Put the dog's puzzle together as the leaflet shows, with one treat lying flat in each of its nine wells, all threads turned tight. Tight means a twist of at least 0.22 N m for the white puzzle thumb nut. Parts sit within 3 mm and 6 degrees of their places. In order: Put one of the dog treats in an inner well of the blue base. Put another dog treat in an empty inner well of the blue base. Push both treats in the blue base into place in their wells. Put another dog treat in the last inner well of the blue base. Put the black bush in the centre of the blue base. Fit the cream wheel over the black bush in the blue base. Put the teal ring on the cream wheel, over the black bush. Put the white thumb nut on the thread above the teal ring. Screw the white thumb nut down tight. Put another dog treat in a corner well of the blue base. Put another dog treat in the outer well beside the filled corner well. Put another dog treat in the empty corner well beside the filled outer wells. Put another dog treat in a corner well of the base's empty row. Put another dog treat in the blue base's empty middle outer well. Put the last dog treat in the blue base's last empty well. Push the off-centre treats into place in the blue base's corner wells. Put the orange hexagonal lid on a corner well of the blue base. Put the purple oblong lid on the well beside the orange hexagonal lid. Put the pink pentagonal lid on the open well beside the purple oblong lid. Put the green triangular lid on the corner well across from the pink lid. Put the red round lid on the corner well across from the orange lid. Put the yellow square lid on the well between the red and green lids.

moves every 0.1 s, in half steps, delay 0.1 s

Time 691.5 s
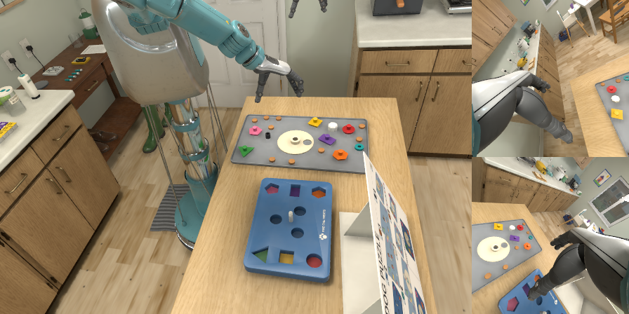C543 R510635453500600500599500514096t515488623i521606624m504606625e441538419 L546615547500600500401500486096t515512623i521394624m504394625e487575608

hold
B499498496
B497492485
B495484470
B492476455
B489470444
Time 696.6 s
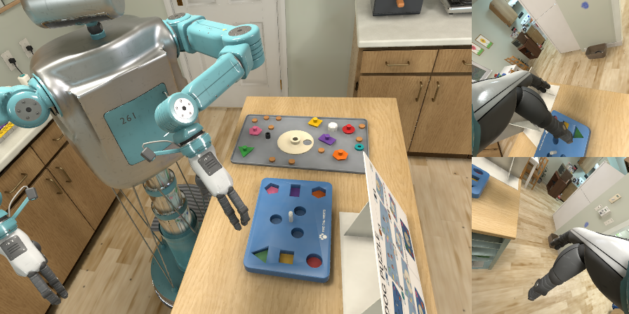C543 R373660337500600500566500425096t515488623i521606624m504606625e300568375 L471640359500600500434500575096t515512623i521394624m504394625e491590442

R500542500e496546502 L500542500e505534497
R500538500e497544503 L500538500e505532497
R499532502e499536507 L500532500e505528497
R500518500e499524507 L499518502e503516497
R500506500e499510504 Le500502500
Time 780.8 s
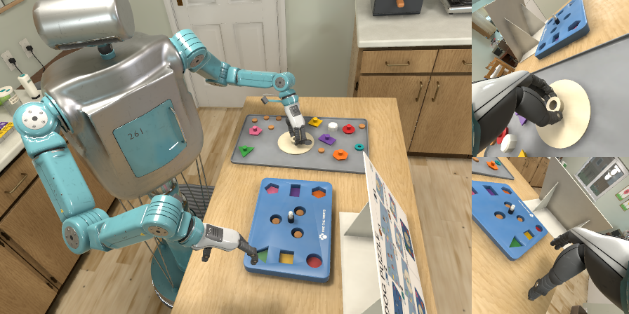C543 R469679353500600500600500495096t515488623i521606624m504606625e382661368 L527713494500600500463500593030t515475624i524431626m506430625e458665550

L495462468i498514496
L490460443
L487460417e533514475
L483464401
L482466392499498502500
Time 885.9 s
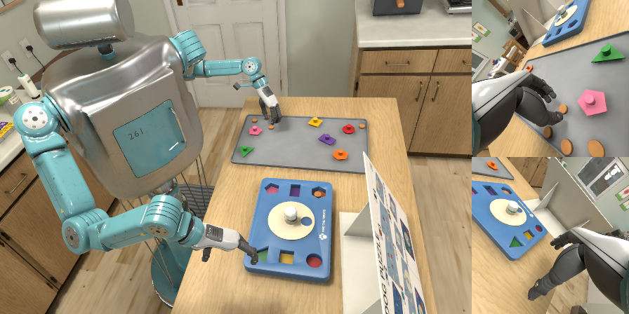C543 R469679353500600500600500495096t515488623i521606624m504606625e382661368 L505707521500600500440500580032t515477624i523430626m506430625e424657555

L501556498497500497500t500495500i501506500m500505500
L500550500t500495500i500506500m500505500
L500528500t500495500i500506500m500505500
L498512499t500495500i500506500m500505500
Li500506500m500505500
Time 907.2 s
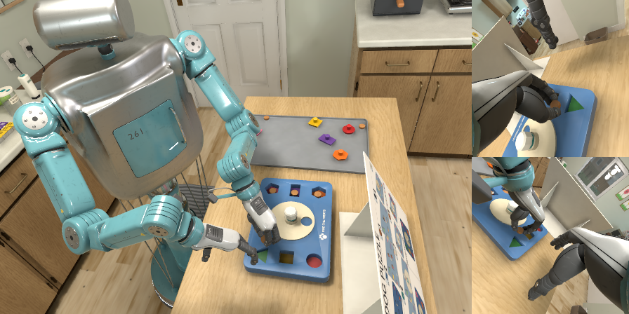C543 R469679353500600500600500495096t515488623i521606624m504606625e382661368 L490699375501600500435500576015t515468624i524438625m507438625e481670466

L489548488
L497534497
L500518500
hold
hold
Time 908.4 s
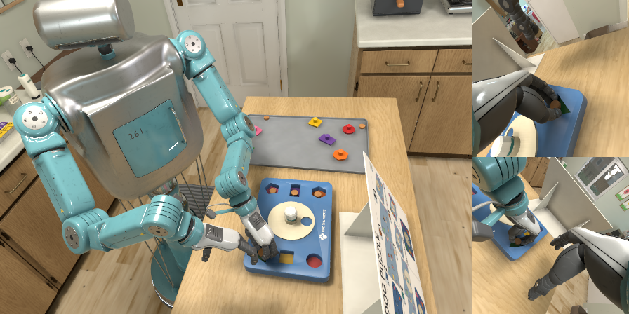C543 R469679353500600500600500495096t515488623i521606624m504606625e382661368 L488708373500600500433500574019t515470625i524436626m507436625e477671464

Lt500507500i500494500m500494500
hold
hold
hold
hold
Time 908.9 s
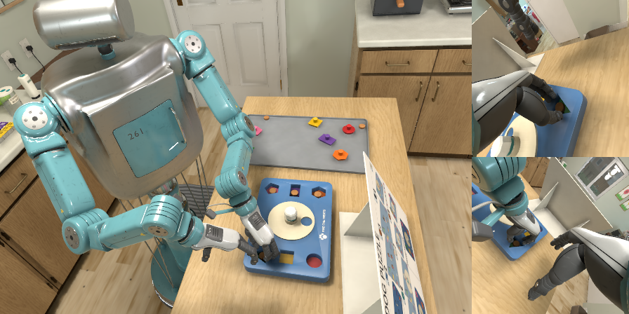C543 R469679353500600500600500495096t515488623i521606624m504606625e382661368 L488708373500600500433500574032t515477625i523430626m507430625e477671464

hold
L500488503
L502468507500502500500
L509454523500504500500
L521450548500508500500
L532456572500510500500
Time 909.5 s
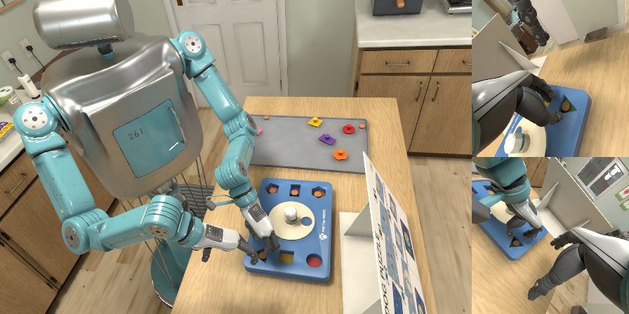C543 R469679353500600500600500495096t515488623i521606624m504606625e382661368 L489701376500600500435500576032t515477625i523429626m507430625e479671465

L542466588500512500500e551502580
L547476598502512501500e552498591
L549484602502512501500e546494599
L549488602502510501500
L549490602502508501500
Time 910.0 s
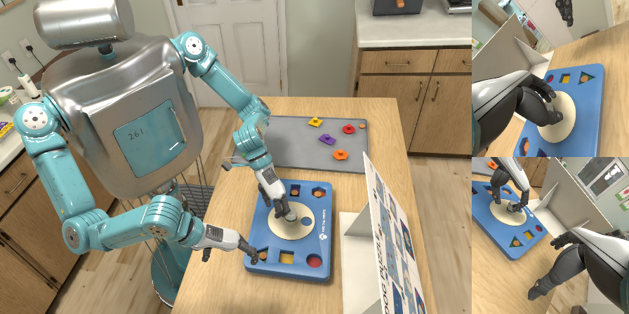C543 R469679353500600500600500495096t515488623i521606624m504606625e382661368 L500694400500600499443501582032t515477625i523429626m507430625e491671487

L548494603
L548496603501504498500
L546498602
L545502603502500501500
L543502605
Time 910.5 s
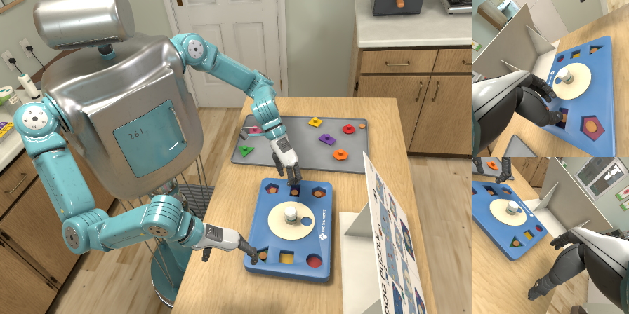C543 R469679353500600500600500495096t515488623i521606624m504606625e382661368 L512692428501600500447501585032t515477625i523429626m507430625e497664516

L541502605502496501500
L536504604500494500500
L533506599500492500500e478426590
L530506596500492500500e454462576
L528508602502490501500e432488568
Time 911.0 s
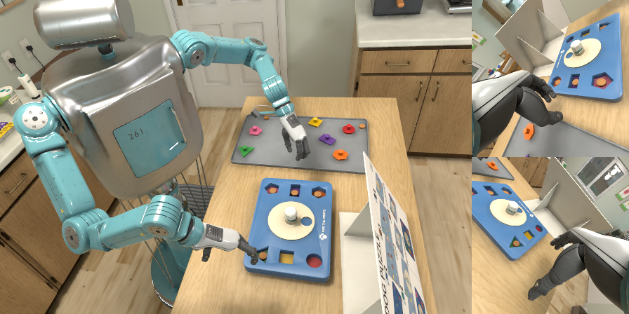C543 R469679353500600500600500495096t515488623i521606624m504606625e382661368 L522693455500600499443501582032t515477625i523429626m507430625e494645545

L527510610503486500500
L524510613503484500500
L519512613503482500500
L513512614503480500500e406514537
L505514615503480500500e397526525
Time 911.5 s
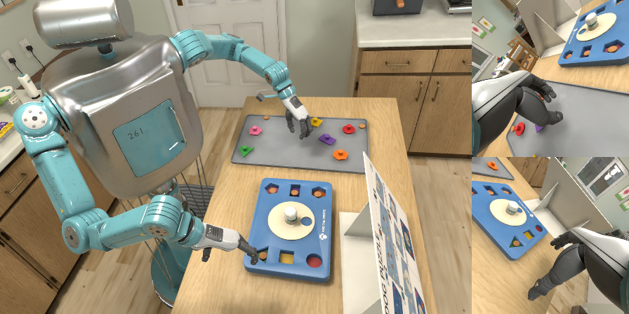C543 R469679353500600500600500495096t515488623i521606624m504606625e382661368 L528695484500600499433500574032t515477625i523429626m507430625e474644561

L496516613501478498500e392538510
L487516611500476500500e393538498
L478518609502474501500e395534489
L467518604502474501500e397534478
L453520599502474501500e393532470
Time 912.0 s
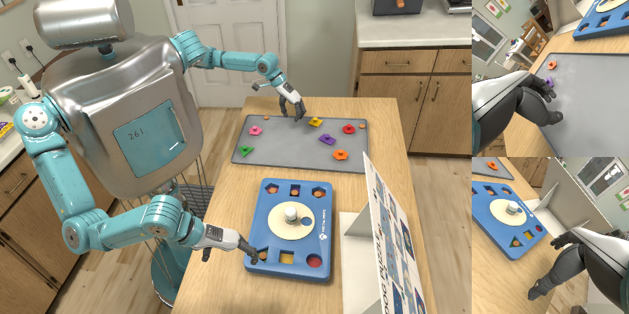C543 R469679353500600500600500495096t515488623i521606624m504606625e382661368 L525699514500600499418500558032t515477625i523429626m507430625e445652563

L442520590502476501500e395524464
L431520578502478501500e397504468
L425522563502482501500e403488473
L431522544501488498500
L449518525
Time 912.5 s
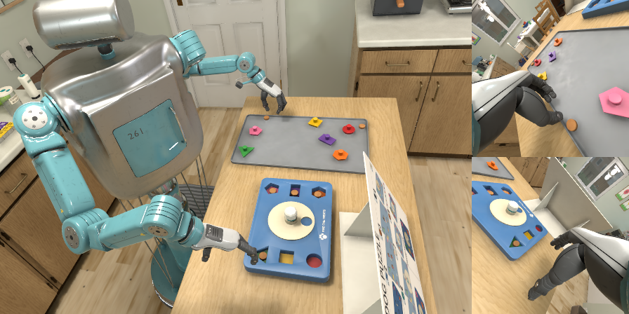C543 R469679353500600500600500495096t515488623i521606624m504606625e382661368 L508705534500600500409500541032t515477625i523429626m507430625e418655554

L474510510
L493504502
hold
hold
L500522500
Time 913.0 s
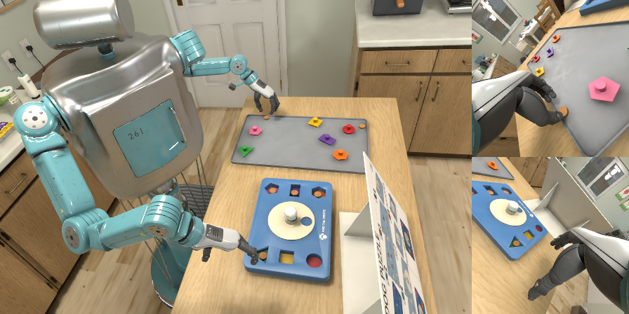C543 R469679353500600500600500495096t515488623i521606624m504606625e382661368 L503707536501600500408500540032t515477625i523429626m507430625e410653552

L500540500498500499500
L500540500
L500530500
L500520500
L500512500
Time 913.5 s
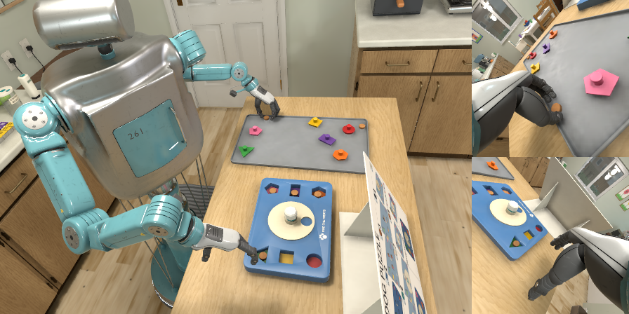C543 R469679353500600500600500495096t515488623i521606624m504606625e382661368 L503715536501600499408501540032t515477625i523429626m507430625e410656550

hold
L500504500
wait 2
Lt500494500i500506500m500506500
hold
Lt500494500i500506500
Lt500493500i500506500m500506500
